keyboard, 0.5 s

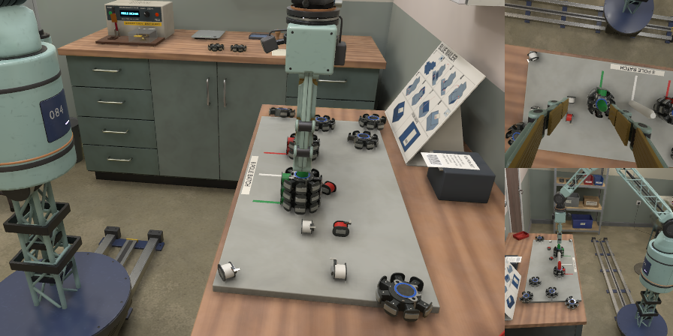R 104 366 783, 0 100 0, 12 0 99, 95. Base. Camera 1384, 1 46 89, 100 -1 0

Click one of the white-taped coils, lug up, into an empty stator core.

> a12 f43 s53 q1
